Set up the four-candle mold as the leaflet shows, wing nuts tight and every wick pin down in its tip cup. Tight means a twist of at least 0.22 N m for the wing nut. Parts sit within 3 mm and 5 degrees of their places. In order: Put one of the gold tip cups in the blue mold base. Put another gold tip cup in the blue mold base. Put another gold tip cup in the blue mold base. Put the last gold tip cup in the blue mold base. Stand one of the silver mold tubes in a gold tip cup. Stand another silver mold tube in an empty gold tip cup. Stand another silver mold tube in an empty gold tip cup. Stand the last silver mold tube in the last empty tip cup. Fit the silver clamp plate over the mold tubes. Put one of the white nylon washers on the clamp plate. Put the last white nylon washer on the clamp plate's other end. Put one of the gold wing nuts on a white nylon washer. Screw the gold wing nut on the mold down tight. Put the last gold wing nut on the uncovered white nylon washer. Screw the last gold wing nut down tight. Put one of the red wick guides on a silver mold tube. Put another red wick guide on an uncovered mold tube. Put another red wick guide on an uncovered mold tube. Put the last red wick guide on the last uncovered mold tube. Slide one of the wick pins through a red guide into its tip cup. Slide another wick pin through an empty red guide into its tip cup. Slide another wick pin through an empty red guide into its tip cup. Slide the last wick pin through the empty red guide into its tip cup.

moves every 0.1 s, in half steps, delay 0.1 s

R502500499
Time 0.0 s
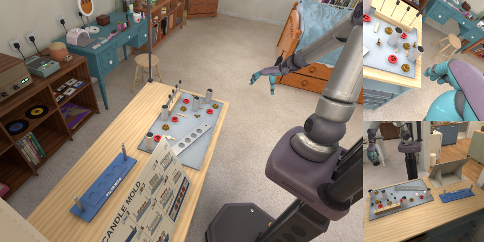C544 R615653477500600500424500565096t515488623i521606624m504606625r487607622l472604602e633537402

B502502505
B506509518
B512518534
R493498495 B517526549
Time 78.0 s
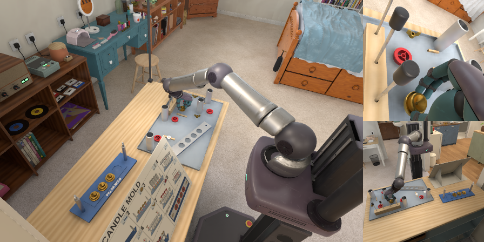C544 R517711497500600500580500560026t515523624i524565625m506564625r490542556l478542551e546607426

R455452371500476500500e479402445
R455452369500476500500e479412441
R457454369500476500500e480420438
R455454369498476500500e482428438
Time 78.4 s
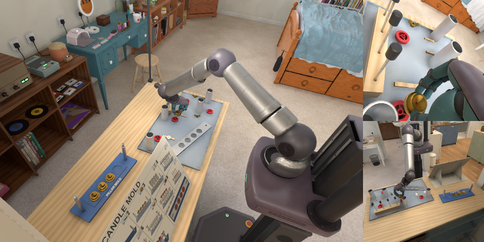C544 R508703474500600501570500571025t515523624i524564626m506564625r490543556l478542551e542586415

R453454372498476500500e482436436
R450452374498476498500e484442436
R446454375500476498500e484452438
R440452378500476500500
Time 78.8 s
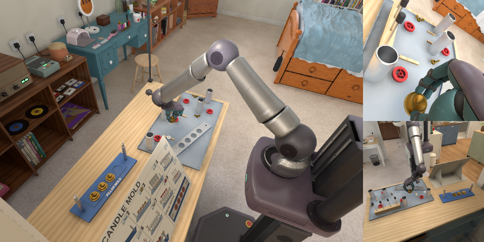C544 R501696455500600500561500579025t515523624i524564626m506564625r490543556l478542551e539578407

R435454381500476500500
R427452386500476500500
R422452391500476500500e482482448
R417452396498476500500e481490454
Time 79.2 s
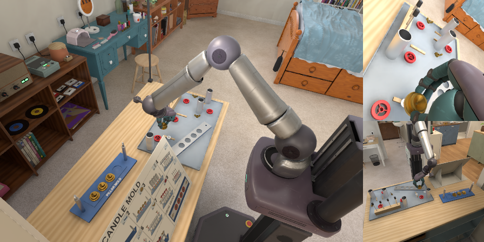C544 R490689435500600500549500587025t515523624i524564626m506564625r490543556l478542551e537571396

R411452401498474500500e479496457
R408454403500474500500e475504455
R404454406500474500500
R402454406500476500500
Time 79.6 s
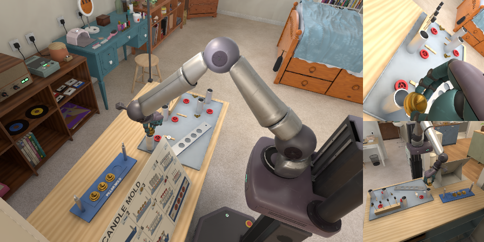C544 R476681418500600500536500593025t515523624i524564626m506564625r490543556l478542551e533570388

R403456408500476500500
R403458408500476500500
R403474410500472500500e461538458
R403500410498470502500
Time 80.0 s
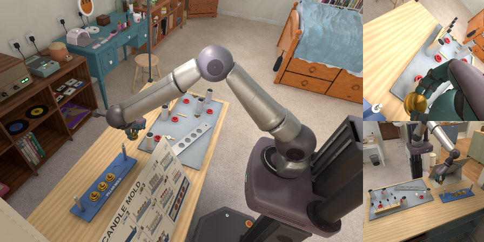C544 R459674403501600500523499597025t515523624i524564626m506564625r490543556l478542551e528572380

R417540422498470502500
R438580443500472502500
R464612465500476502500
R483630484500480502500e464582491
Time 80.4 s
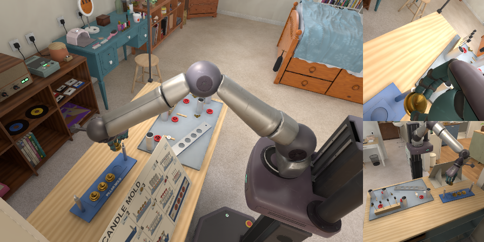C544 R444678389501600500506500600025t515523624i524564626m506564625r490543556l478542551e521582373

R495630495500482502500
R502616500500486500500
R504586501500490500500t500511498r500501500
R504548501
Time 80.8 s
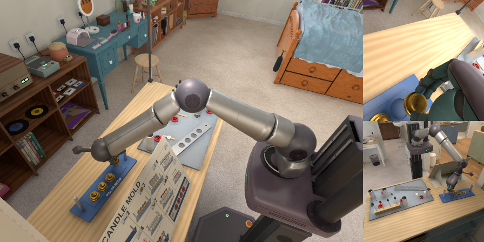C544 R441699387501600500495500600025t515523624i524564626m506564625r490543556l478542551e515595372

hold
R502504502
hold
hold
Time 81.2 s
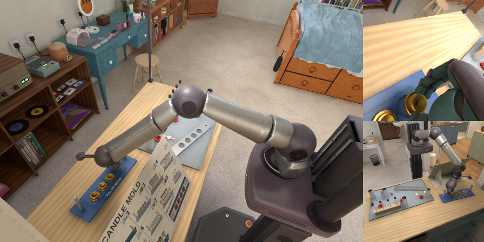C544 R442706387501600500493500600025t514523624i524564626m506564625r490543556l478542551e514598371

hold
hold
R504498501
R505498503
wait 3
